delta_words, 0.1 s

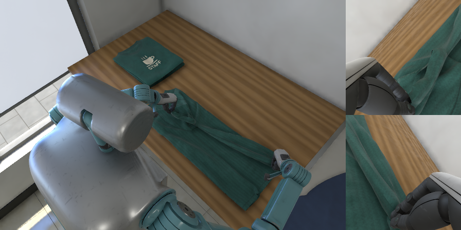R 362 1046 494, 1 100 8, 14 -8 99, 0, tips 17 40 125, 22 48 125, 5 49 126. L -64 1021 779, 7 100 4, -83 8 -55, 0, tips 13 -38 125, 17 -50 125, 3 -49 126. Base. Camera 1888, -4 80 59, 100 6 0

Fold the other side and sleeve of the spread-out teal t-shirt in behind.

R right 1 up 5 away 2 cw 2t501519493i498491496m500492496 L right 9 up 22 away 6 ccw 1 tipleft 1t504479493i502514495m501506497 B500500500
